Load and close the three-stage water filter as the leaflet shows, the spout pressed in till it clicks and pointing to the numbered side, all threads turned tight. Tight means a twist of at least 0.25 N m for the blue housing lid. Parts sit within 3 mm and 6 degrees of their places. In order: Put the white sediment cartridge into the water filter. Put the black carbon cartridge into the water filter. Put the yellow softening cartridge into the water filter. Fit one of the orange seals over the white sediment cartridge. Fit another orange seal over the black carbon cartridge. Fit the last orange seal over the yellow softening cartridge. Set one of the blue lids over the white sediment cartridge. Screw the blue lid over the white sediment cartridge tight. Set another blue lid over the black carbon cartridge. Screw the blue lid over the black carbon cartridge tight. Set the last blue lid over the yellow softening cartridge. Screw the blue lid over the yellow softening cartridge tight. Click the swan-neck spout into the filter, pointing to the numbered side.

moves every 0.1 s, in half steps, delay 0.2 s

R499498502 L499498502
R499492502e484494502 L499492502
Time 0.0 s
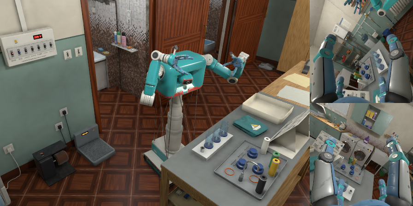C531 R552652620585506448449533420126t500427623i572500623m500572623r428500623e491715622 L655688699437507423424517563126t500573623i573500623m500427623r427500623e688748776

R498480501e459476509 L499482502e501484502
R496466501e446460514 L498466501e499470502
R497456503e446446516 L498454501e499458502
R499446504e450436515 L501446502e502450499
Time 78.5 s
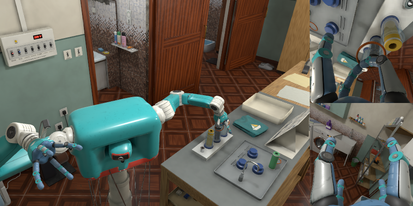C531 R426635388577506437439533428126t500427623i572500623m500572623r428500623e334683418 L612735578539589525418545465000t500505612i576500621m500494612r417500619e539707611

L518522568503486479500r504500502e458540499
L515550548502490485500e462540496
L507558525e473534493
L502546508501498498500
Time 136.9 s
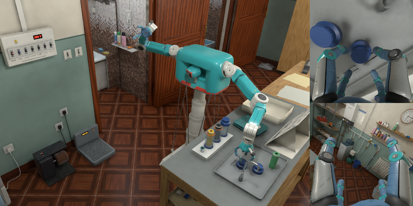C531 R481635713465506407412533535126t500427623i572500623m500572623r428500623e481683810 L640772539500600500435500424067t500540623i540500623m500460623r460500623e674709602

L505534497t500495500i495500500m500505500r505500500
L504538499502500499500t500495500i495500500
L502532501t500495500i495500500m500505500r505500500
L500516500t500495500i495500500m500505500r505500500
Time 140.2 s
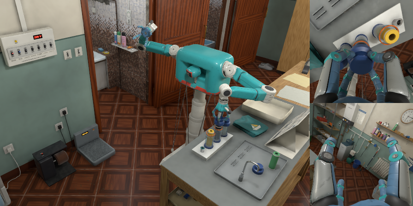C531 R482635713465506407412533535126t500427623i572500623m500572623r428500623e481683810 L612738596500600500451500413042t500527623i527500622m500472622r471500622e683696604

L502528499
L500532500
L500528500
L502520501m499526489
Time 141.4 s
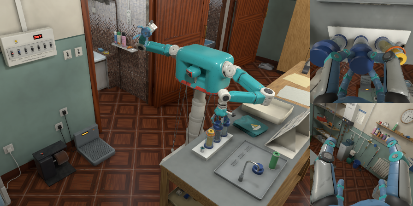C531 R481635713465506407412533535126t500427623i572500623m500572623r428500623e481683810 L612747596500600499512499401042t500527623i527500622m500472623r471500622e684701605

L502502499500406500500m498527488
L502502499500406500500m498527488
L502504501500412500500m498527488
L501504502500444500500m498527488
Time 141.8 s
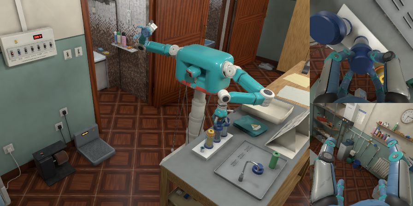C531 R481635713465506407412533535126t500427623i572500623m500572623r428500623e481683810 L612749595500600500568500426042t500527623i527500622m500471623r471500622e683703605

L499504502m498527488
L498504501m498527488
L498508499500508500500m498527488
L498508499500548500500m498527488e498508501
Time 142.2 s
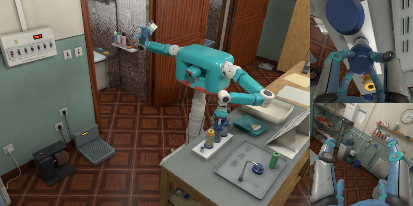C531 R482635713465506407412533535126t500427623i572500623m500572623r428500623e481683810 L612750596500600500595500469042t500527623i527500623m500472623r472500622e683705606

L498508501502592501500m498526488
L498508501502614501500m498526488
L498508501500618500500m498526488
L498508501500618500500m498526488
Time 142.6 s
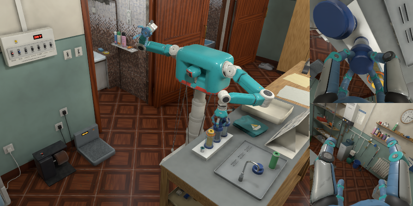C531 R482635713465506407412533535126t500427623i572500623m500572623r428500623e481683810 L612750596500600500579500439042t500527623i527500623m500472623r472500622e684705606

L498508501500616500500m498526488
L499508502502618501500m498526488
L499508502502618501500m498526488
L499508502500618500500m498526488
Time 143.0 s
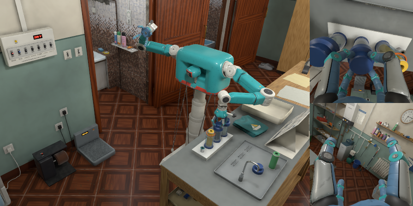C531 R482635713465506407412533535126t500427623i572500623m500572623r428500623e481683810 L612750595500600499505499400042t500527623i527500623m500472623r472500622e684702605

L501506502500618500500m498526488
L501506502500618500500m498527488
L501508502500616500500m498527488
L501506502502618499500m498526488
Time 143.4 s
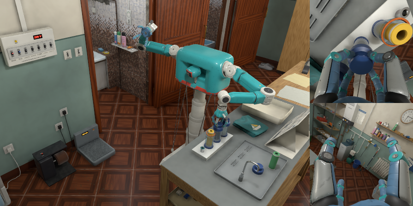C531 R482635713465506407412533535126t500427623i572500623m500572623r428500623e481683810 L612750595500600499435500424042t500527623i527500623m500472623r472500622e684699605

L501506502502618499500m498526488
L502506501501618502500m498527488
L502506501501618502500m498527488
L502506501500618500500m498527488
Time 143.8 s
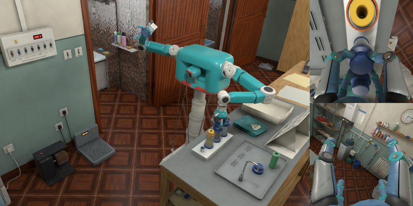C531 R481635713465506407412533535126t500427623i572500623m500572623r428500623e481683810 L612750595500600500401500511042t500527622i527500623m500472623r472500622e684697604

L502506499500616500500m498527488e498508501
L502506499502616499500m498526488
L502506499502618499500m498526488
L502506499500618500500m498526488
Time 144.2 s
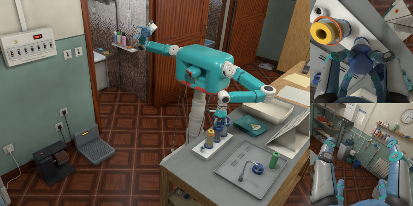C531 R481635713465506407412533535126t500427623i572500623m500572623r428500623e481683810 L612750596500600500435500576042t500527623i527500623m500472623r472500622e684697604

L502506499501616502500m498526488
L502506499501618502500m498526488
L501506498500618500500m498526488
L499506498500618500500m498526488
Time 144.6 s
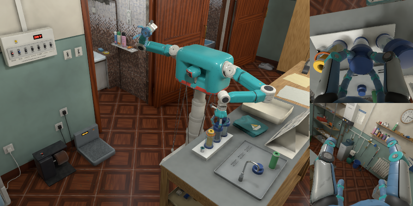C531 R482635713465506407412533535126t500427623i572500623m500572623r428500623e481683810 L612751596500600500526500597042t500527623i527500623m500472622r472500622e684695604

L499506498500610500500m498526488
L499506498500568500500m498526488
L499506498502526499500m498526488
Lm497526488
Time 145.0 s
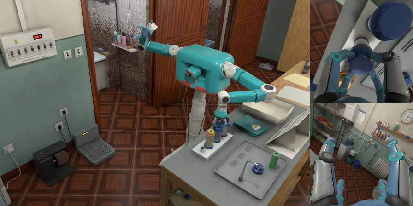C531 R482635713465506407412533535126t500427623i572500623m500572623r428500623e481683810 L612751596500600500590500544042t500527623i527500623m500472622r472500622e684694604

Lm497526488
Lt500485494i480500492m498520492r520500492
Lt500495498i493500498m499507498r507500498
Lt500501500i501500500m500499500r499500500
Lt500502500i502500500m500498500r498500500
Lt500503500i503500500m500497500r497500500
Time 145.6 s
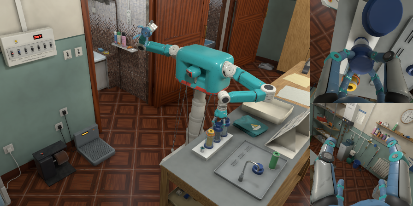C531 R482635713465506407412533535126t500427623i572500623m500572623r428500623e481683810 L612751596500600500594500535043t500528623i528500623m500471623r471500622e684694604

hold
Lr499500500
hold
L501498502500492500500t500501500i501500500
L501496502500452500500i502500500m500499500
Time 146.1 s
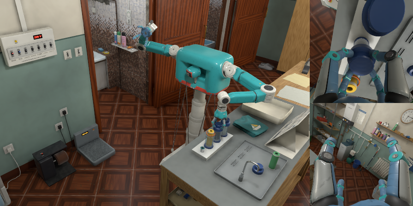C531 R481635713465506407412533535126t500427623i572500623m500572623r428500623e481683810 L612752595500600500594500534050t500531623i531500623m500468623r468500622e684695604

L502496501500410500500t500501500r499500500
L502496501500390500500
L500496500499386498500
L500498500499386498500
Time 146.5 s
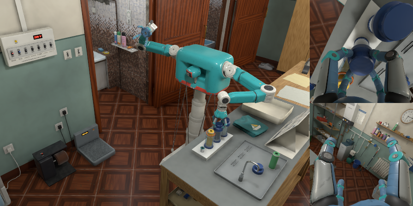C531 R481635713465506407412533535126t500427623i572500623m500572623r428500623e481683810 L612752596500600501576500564051t500532623i532500623m500468623r468500622e684695604

L500498500500386500500
L501496502500386500500
L501496502499386498500
L501498502499386498500t500501500
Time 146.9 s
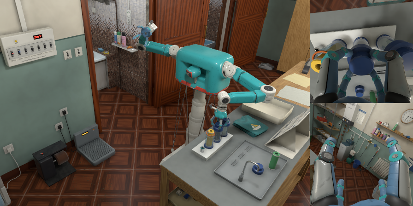C531 R481635713465506407412533535126t500427623i572500623m500572623r428500623e481683810 L612751596500600500511499599052t500533623i533500623m500467623r467500622e684696604

L500498500500384500500
L502496499500384500500
L502496501499386498500
L502498501499386498500
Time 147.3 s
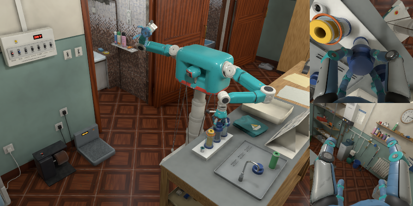C531 R481635713465506407412533535126t500427623i572500623m500572623r428500623e481683810 L612751596500600501432499573052t500533623i533500623m500467623r467500622e684697604

L500498500499386498500e502512501
L500496500499386498500
L501498502499386498500
L501496502500384500500
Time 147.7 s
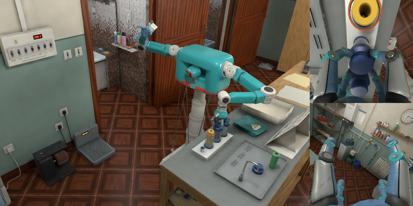C531 R481635713465506407412533535126t500427623i572500623m500572623r428500623e481683810 L612751596500600500401500485053t500534623i533500623m500467623r467500622e684698604

L501496502500384500500
L502498501499386498500
L502498501499386498500e499516502
L500496500500384500500
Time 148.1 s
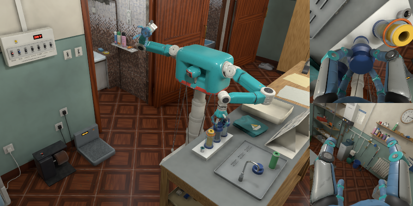C531 R481635713465506407412533535126t500427623i572500623m500572623r428500623e481683810 L612751596499600500439500421053t500534623i533500623m500467623r467500622e684700605

L500498500500384500500
L500496500499386498500
L501496502499386498500
L501498502500386500500
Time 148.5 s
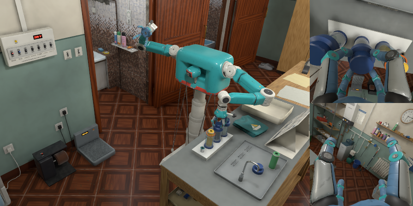C531 R481635713465506407412533535126t500427623i572500623m500572623r428500623e481683810 L612751596499600500531500405053t500534623i533500623m500467623r467500622e684702605

L501498502500394500500
L502498499500434500500
L502498499500476500500
hold
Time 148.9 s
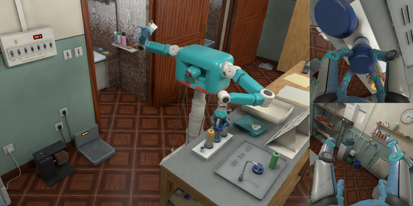C531 R481635713465506407412533535126t500427623i572500623m500572623r428500623e481683810 L612751596500600500591500459053t500534623i533500623m500467623r467500622e684705606

L501496502
Lt500497500i496500500m500503500r503500500
Lt500496500m500504500
Lt500496500i495500500r504500500
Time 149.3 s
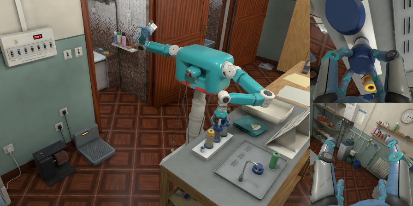C531 R481635713465506407412533535126t500427623i572500623m500572623r428500623e481683810 L612751596500600500595500469053t500533623i533500623m500467623r467500622e684705606

Lt500496500i496500500m500504500r504500500
Lt500496500i496500500m500504500r499500500
Lt500498499i496500499r503500499
Lt500490496i485500494m500514495r515500495
Lt500483493i476500489m500524489r525500490
L500498500500508500500t500481492i473500487m500526487r527500488
L500498500500548500500
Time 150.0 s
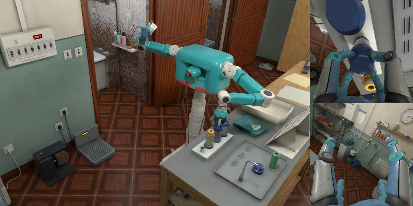C531 R481635713465506407412533535126t500427623i572500623m500572623r428500623e481683810 L612751596500600500595500469043t500529623i527500623m500472623r470500622e684705606

L500498500500590500500
L500498500500610500500m500525488
L500498500501614502500
L501498502501614502500
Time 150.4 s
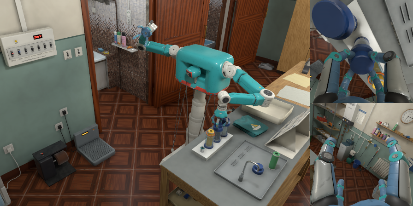C531 R482635713465506407412533535126t500427623i572500623m500572623r428500623e481683810 L612751596500600500579500438041t500528622i526500622m500473622r472500622e684704605

L501498502501614502500
L499498502500616500500
L499498502500614500500
L499498502501614502500
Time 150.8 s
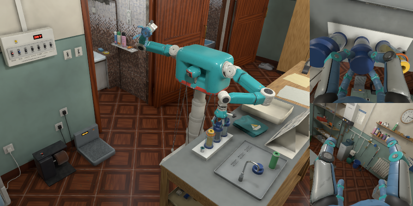C531 R482635713465506407412533535126t500427623i572500623m500572623r428500623e481683810 L612751596500600500516500401041t500528622i526500622m500473622r472500622e684701605

L499498502501616502500
L499498504501616502500
L499498504501614502500e500498500
L499498504500614500500
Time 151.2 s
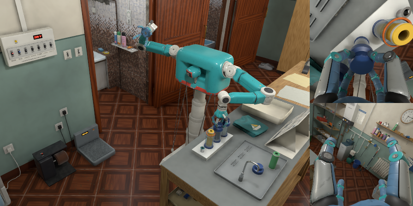C531 R482635713465506407412533535126t500427623i572500623m500572623r428500623e481683810 L612751595500600500436500424041t500528622i526500622m500473622r472500622e684699605

L501498504502616499500
L501498504502616499500
L501498504501614502500
L501498504501614502500
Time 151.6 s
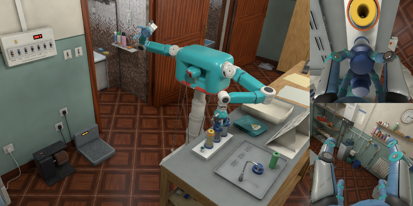C531 R482635713465506407412533535126t500427623i572500623m500572623r428500623e481683810 L612751595500600499400500499041t500528622i527500622m500473622r472500622e684698604

L501498504500616500500
L501498504502614499500
L503498503502614499500
L503498503501614502500
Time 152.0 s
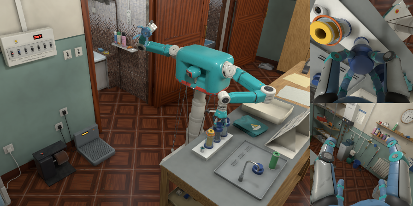C531 R481635713465506407412533535126t500427623i572500623m500572623r428500623e481683810 L612751595500600500443500582041t500527622i526500622m500473622r472500622e684696604

L503498503501614502500
L503498503500614500500
L502498501500614500500
L502498501500614500500
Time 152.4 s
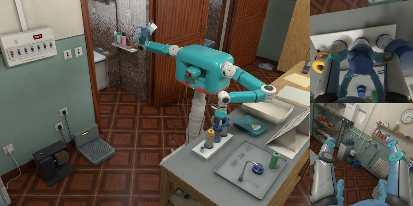C531 R481635713465506407412533535126t500427623i572500623m500572623r428500623e481683810 L612751596499600500525500597041t500527622i526500622m500473622r472500622e684695604

L502498501500606500500
L502498501500568500500
L502496501500524500500
hold
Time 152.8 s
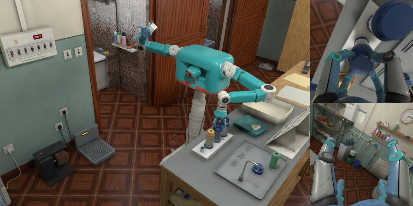C531 R481635713465506407412533535126t500427623i572500623m500572623r428500623e481683810 L612751596500600500589500546041t500527622i526500622m500473622r472500622e684694604

hold
Lt500491497i486500495m500514495r514500495
Lt500501500i499500500m500501500r501500500
Lt500501500i501500500m500499500r499500500
Lt500502500i502500500m500498500r498500500
Lt500502500i502500500m500498500r498500500
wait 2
